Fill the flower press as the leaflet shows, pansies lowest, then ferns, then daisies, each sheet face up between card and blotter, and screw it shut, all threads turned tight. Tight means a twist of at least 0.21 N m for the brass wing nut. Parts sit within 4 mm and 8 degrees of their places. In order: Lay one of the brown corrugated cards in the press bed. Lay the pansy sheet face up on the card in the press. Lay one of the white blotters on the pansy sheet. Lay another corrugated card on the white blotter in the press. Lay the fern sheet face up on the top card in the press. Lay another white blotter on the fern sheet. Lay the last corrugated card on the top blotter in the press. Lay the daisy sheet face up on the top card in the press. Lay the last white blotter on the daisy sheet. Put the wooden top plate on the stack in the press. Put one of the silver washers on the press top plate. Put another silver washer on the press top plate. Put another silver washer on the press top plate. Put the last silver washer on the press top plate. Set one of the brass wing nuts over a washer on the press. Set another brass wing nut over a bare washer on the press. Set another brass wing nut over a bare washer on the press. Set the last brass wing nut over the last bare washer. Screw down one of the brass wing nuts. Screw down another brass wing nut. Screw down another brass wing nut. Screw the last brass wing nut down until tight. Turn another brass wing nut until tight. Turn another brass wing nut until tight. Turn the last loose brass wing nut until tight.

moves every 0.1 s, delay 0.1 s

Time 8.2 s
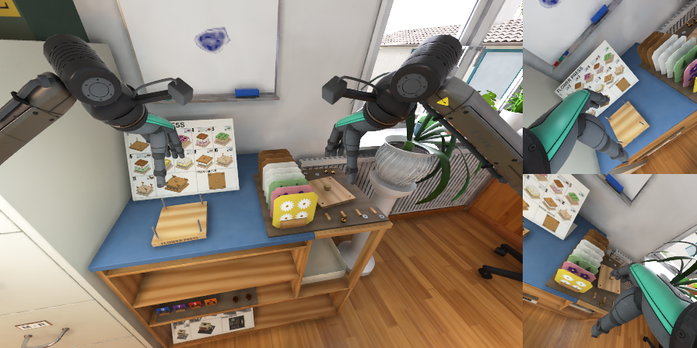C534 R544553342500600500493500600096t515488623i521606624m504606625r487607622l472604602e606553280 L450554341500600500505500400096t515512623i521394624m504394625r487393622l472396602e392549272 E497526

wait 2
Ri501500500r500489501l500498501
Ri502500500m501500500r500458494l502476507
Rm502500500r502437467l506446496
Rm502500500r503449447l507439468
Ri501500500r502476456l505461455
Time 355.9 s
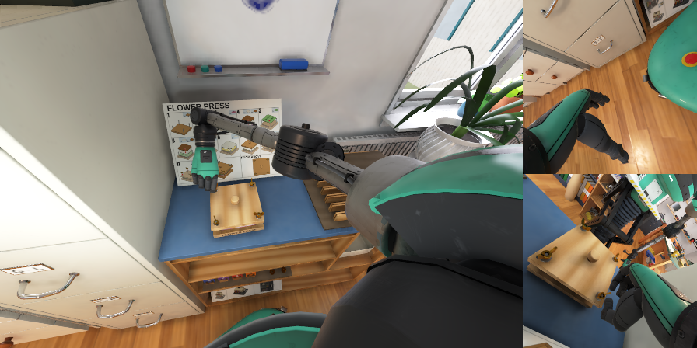C546 R462621353487599497517500402007t517531606i518563608m506543574r490540566l479539559e521559325 L418728186502592462552466422096t515512623i521394624m504394625r487393622l472396602e426593166 E467543

R501506502494549499500
R502500502493558499500
R502500502492560499500
R502499501492560499500t501499501e567515493
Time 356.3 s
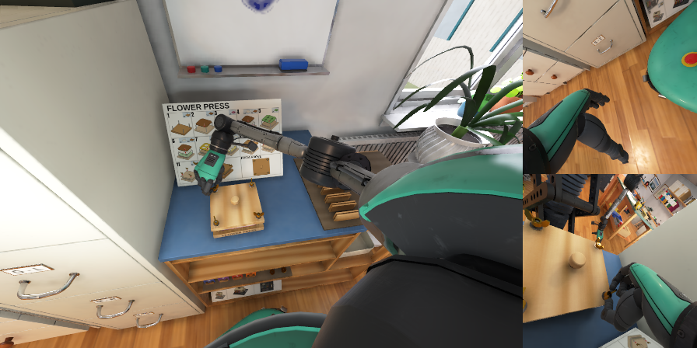C546 R462624354487599498451492413007t516531606i518563608m506543574r490540566l479539559e537566326 L418728186502592461552466422096t515512623i521394624m504394625r487393622l472396602e426593166 E467543

R501499501493559500500
R501499501494555500500
R502500501494552500500t501500500
R502500500494549500500
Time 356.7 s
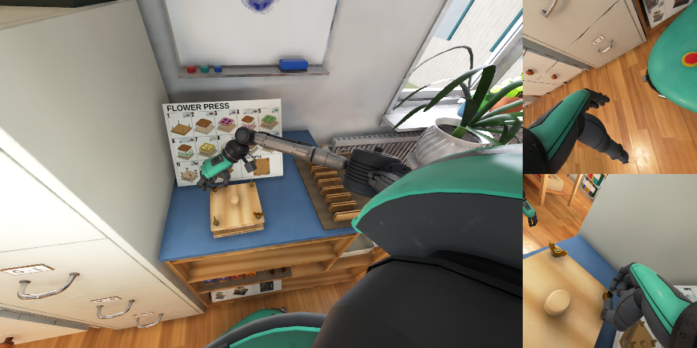C546 R463624354487599498404487475008t517531607i518563608m506543574r490540566l479539559e561571323 L418728186502592462552466422096t515512623i521394624m504394625r487393622l472396602e426593166 E467543

R501500499494547500500e524504489
R500500498494546500500e513521481
R500500498494548499500e500539472
R501500499494552499500e489542471
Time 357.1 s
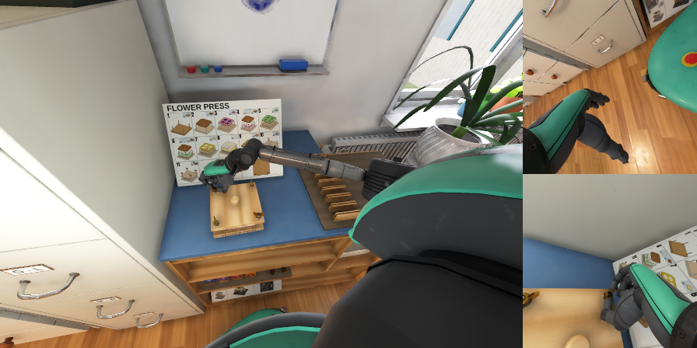C546 R463625353486599497409489540008t517530607i518563608m506543574r490540566l479539559e571573318 L418728186502592461552466422096t515512623i521394624m504394625r487393622l472396602e426593166 E467543

R501500500494557499500
R501499500493559498500
R501499500493560498500t500501499
R501499499493558497500
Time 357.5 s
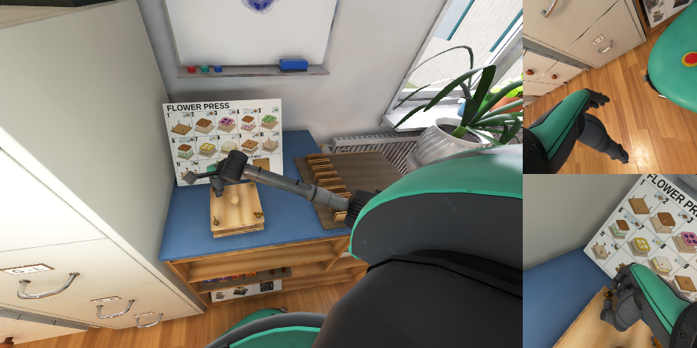C546 R464624354485599497463498593008t518530607i518563608m506543574r490540566l479539559e564588308 L418728186502592462552466422096t515512623i521394624m504394625r487393622l472396602e426593166 E467543

R500492499
R500483500500504499500t500502499
R500483502504473500500e523488511
R501492501506453500500e541481514
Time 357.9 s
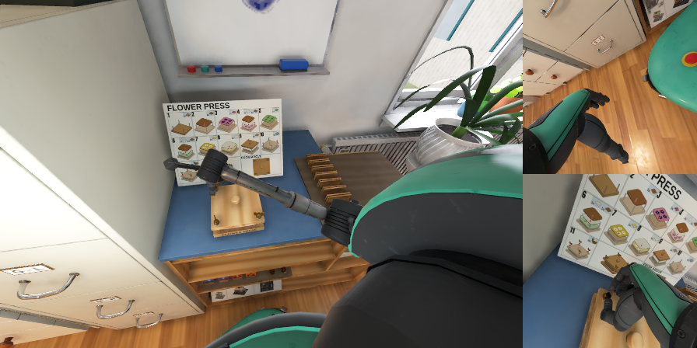C546 R464620354485599498496501600007t517531606i518563608m506543574r490540566l479539559e552593305 L418728186502592461552466422096t515512623i521394624m504394625r487393622l472396602e427593166 E467543

R500499500507443501500e546476515
R500501500507441502500t500499500
R499499500506443502500
R499499500506447502500
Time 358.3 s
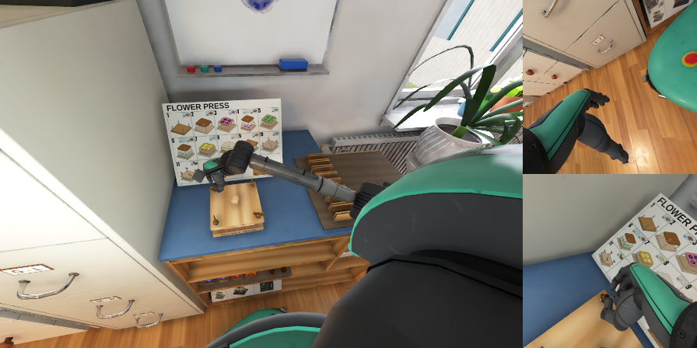C546 R463620353487599498428492569007t518532606i518563608m506543574r490540566l479539559e567584310 L418728186502592461552466422096t515512623i521394624m504394625r487393622l472396602e426593166 E467543

R499499501506449502500
R499499501506450502500
R499498501505450503500
R498498499505446503500
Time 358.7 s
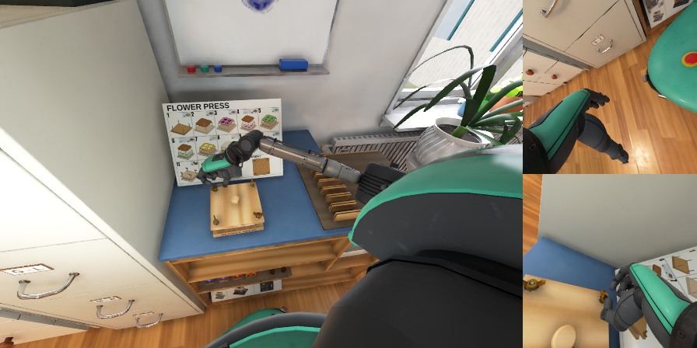C546 R463620354488599498401488505007t517531606i518563608m506543574r490540566l479539559e569576317 L418728186502592461552466422096t515512623i521394624m504394625r487393622l472396602e426593166 E467543

R498498499506442503500
R497498498507440502500
R497498498507440502500
R498498497507440502500e438476513
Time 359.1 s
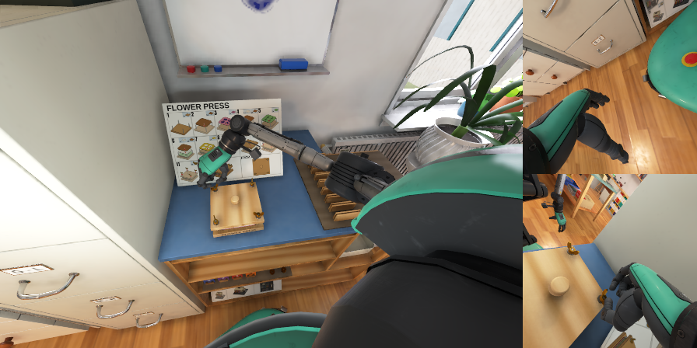C546 R463619354486599498428489432007t517531606i518563608m506543574r490540566l479539559e553574322 L418728186502592461552466422096t515512623i521394624m504394625r487393622l472396602e426593166 E467543

R499498497507440502500
R499498498507440501500
R499500498507445500500
R499507499503471500500
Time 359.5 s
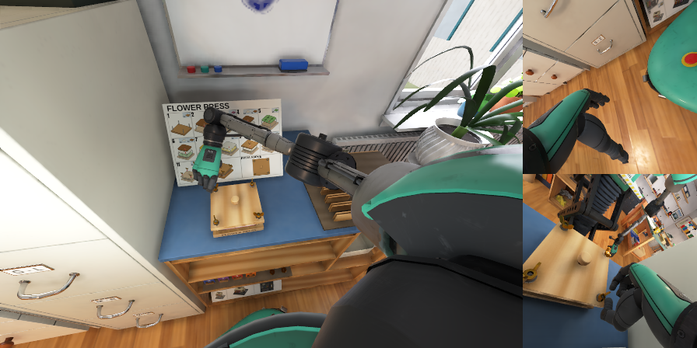C546 R462620353485599498501498400007t517531606i518563608m506543574r490540566l479539559e529564325 L418728186502592461552466422096t515512623i521394624m504394625r487393622l472396602e426593166 E467543

R501516499499502499500
R502515500496531498500
R501506501494548498500e548521504
R501500502493557499500
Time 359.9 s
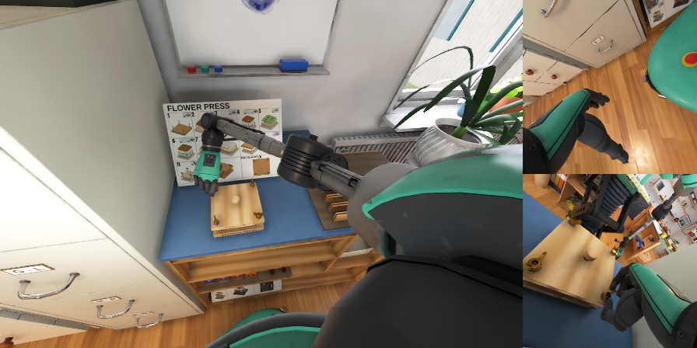C546 R462625353487599498490497401007t517531606i518563608m506543574r490540566l479539559e525564324 L418728186502592462552466422096t515512623i521394624m504394625r487393622l472396602e427593166 E467543

R502500501492559499500
R502499500492560499500
R502499500492559499500t502500501
R502499499493557500500
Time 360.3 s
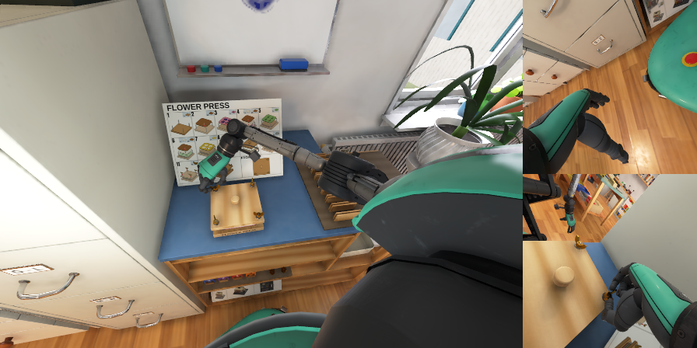C546 R463624354487599498420489441008t516531606i518563608m506543574r490540566l479539559e549573323 L418728186502592461552466422096t515512623i521394624m504394625r487393622l472396602e426593166 E467543

R502500499494555500500e548501487
R502500498494552500500t503501500
R501500498494548500500
R500500498494547500500
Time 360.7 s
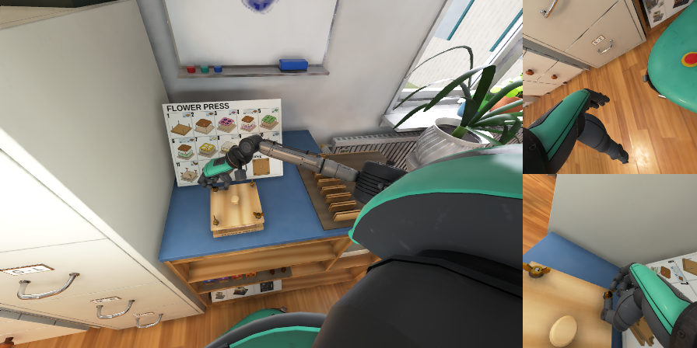C546 R463625354487599497402487512008t517531607i518563608m506543574r490540566l479539559e568575318 L418728186502592462552466422096t515512623i521394624m504394625r487393622l472396602e426593166 E467543

R499500498494547499500
R499499498494549499500
R499499498494553499500
R500498498494557499500
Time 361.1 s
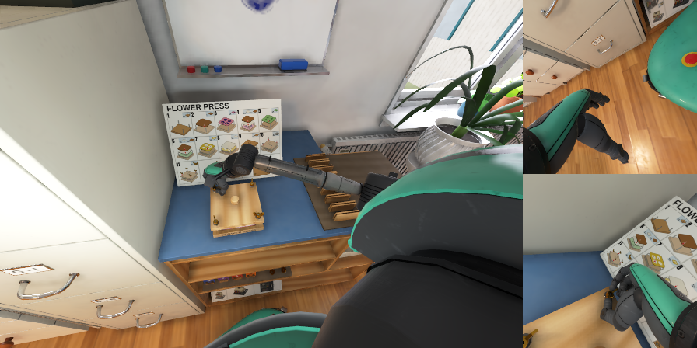C546 R464625354486599496430493571007t518531607i518563608m506543574r490540566l479539559e570580313 L418728186502592461552466422096t515512623i521394624m504394625r487393622l472396602e426593166 E467543

R500498499494559498500
R499498499494558497500t501500499
R499491499496535498500
R499482499500504499500t500501499
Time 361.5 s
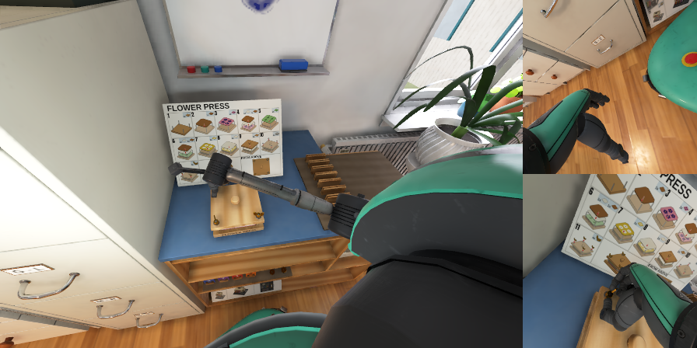C546 R464625354485599497501503600008t518531607i518563608m506543574r490540566l479539559e555591307 L418728186502592461552466422096t515512623i521394624m504394625r487393622l472396602e426593166 E467543

R501484501504474500500
R501492502506454500500
R500499501507443501500t499500500e545475514
R499499501507440502500
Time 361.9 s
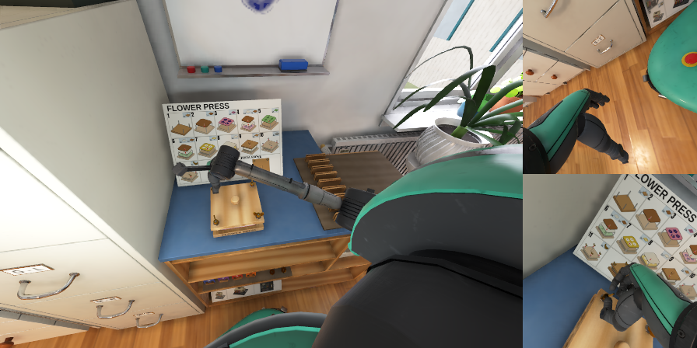C546 R464620354487599497461497592007t518531606i518563608m506543574r490540566l479539559e560588309 L418728186502592462552466422096t515512623i521394624m504394625r487393622l472396602e426593166 E467543

R499499500507443502500
R498499500507447503500e517463522
R499499500506450503500e507459526
R501498503505453502500e496468522
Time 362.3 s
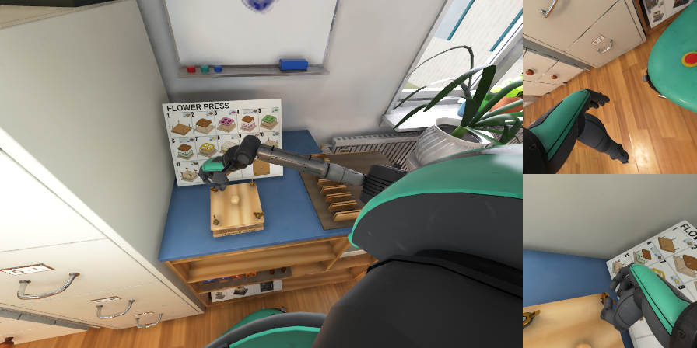C546 R463620353487599498408489538007t518531606i518563608m506543574r490540566l479539559e571576316 L418728186502592461552466422096t515512623i521394624m504394625r487393622l472396602e426593166 E467543

R500498502505454502500
R498498500505451503500
R497498499506447503500
R498498499506443502500
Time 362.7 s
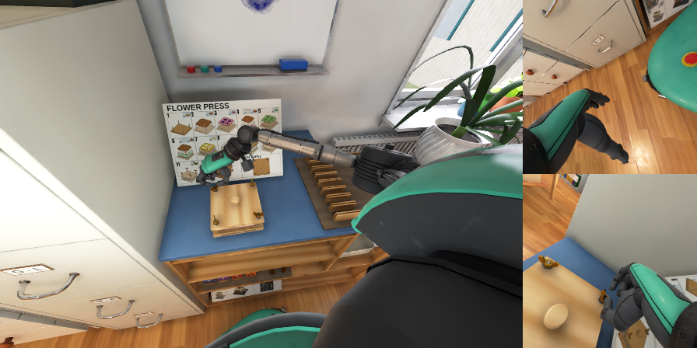C546 R463620354486599498405486472007t518531606i518563608m506543574r490540566l479539559e566569323 L418728186502592461552466422096t515512623i521394624m504394625r487393622l472396602e426593166 E467543

R498499498507441501500
R498499498507440501500
R499499498507440501500
R499499498507440501500
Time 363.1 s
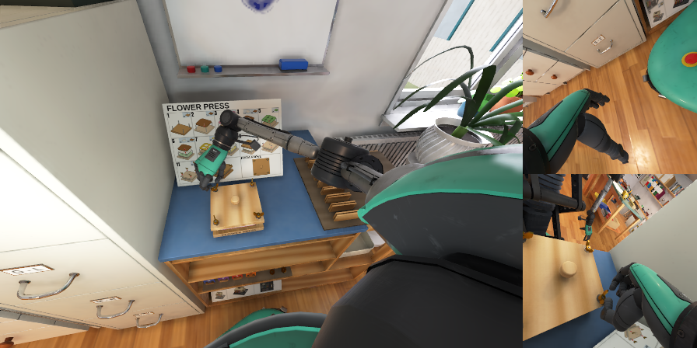C546 R463620354485599498456492410007t518531606i518563608m506543574r490540566l479539559e544567326 L418728186502592461552466422096t515512623i521394624m504394625r487393622l472396602e426593166 E467543

R500499497508441501500
R500498498506457500500
R500498499503480499500
R501499500501495498500
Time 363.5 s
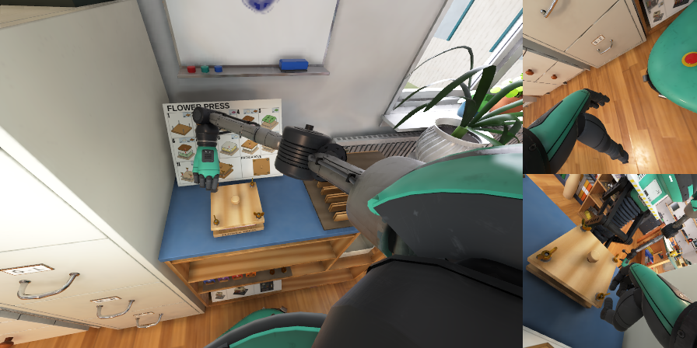C546 R462620353485599497523501403007t518531606i518563608m506543574r490540566l479539559e523560326 L418728186502592461552466422096t515512623i521394624m504394625r487393622l472396602e427593166 E467543

hold
hold
R500506501500506500500
R500515502499514500500
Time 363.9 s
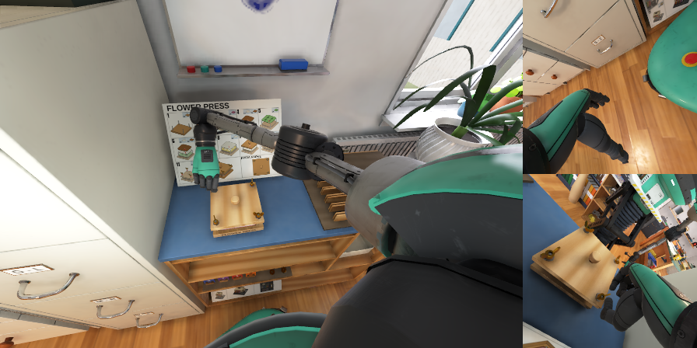C546 R462620353486599497524501403007t518531606i518563608m506543574r490540566l479539559e521559325 L418728186502592461552466422096t515512623i521394624m504394625r487393622l472396602e426593166 E467543

R501516502496529499500e519510503
R501509502494545499500e541515506
R501502502493556499500e560520505
R501500502492560499500
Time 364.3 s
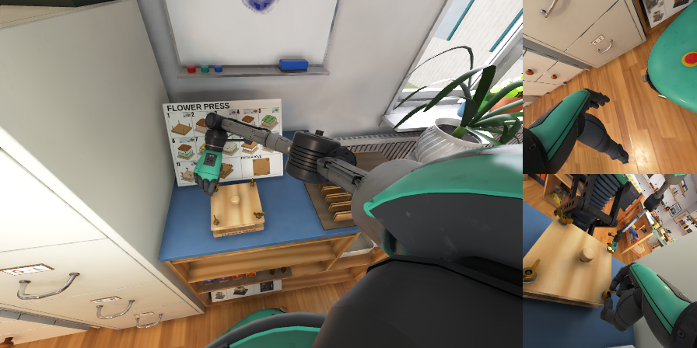C546 R463625354487599498477495403007t517531606i518563608m506543574r490540566l479539559e529563326 L418728186502592461552466422096t515512623i521394624m504394625r487393622l472396602e427593166 E467543

R501499501492560499500
R502499501492559499500e565512491
R502499500493557500500
R502500500494553500500
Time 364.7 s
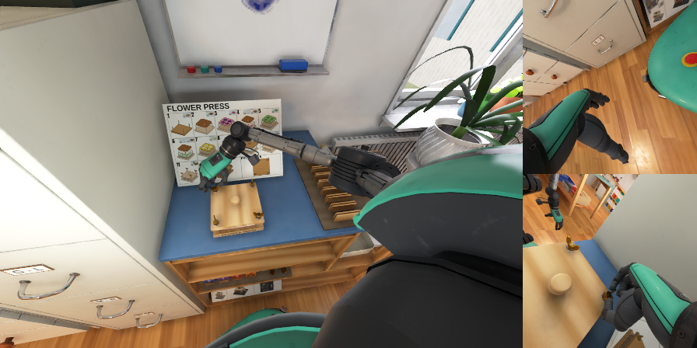C546 R463625354487599498413488452007t517531606i518563608m506543574r490540566l479539559e554570324 L418728186502592462552466422096t515512623i521394624m504394625r487393622l472396602e427593166 E467543

R501500499494550500500t501500501
R501500499494547500500e527502490
R500500498494546500500e516517483
R500500497494548499500e504535473
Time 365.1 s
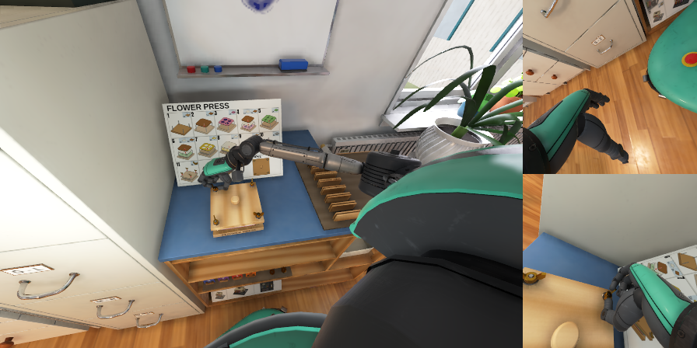C546 R463625354487599497403488519008t517531607i518563608m506543574r490540566l479539559e570570321 L418728186502592461552466422096t515512623i521394624m504394625r487393622l472396602e426593166 E467543

R500500498494551499500e492542470
R501500499494555499500
R500499499494558498500t502500499
R500498499494560498500
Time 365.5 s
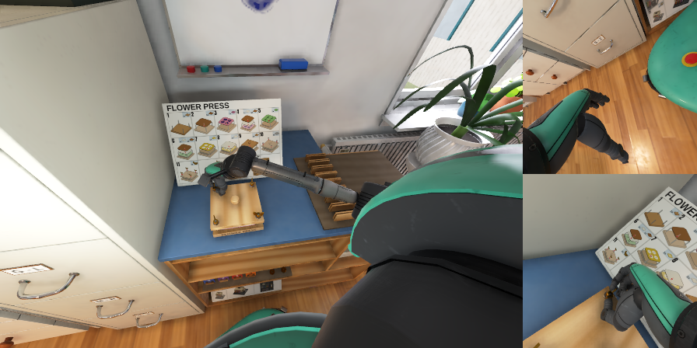C546 R464625354486599496440494580008t517531607i518563608m506543574r490540566l479539559e568584310 L418728186502592462552466422096t515512623i521394624m504394625r487393622l472396602e426593166 E467543

R500498499493560498500
R500493499495544498500t501501499
R499484499499514498500
R500482501504482499500
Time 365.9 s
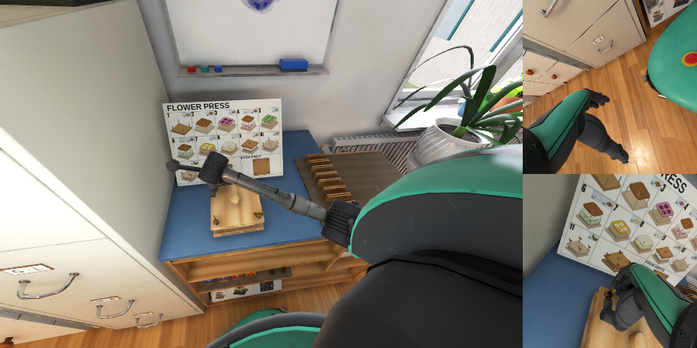C546 R464623354485599497503504600008t518530607i518563608m506543574r490540566l479539559e552594304 L418728186502592461552466422096t515512623i521394624m504394625r487393622l472396602e426593166 E467543

R501489502506458501500t500502499e538483513
R501498502507446501500t500501500e547477515
R500499501507441502500t499500500
R499499500507442502500
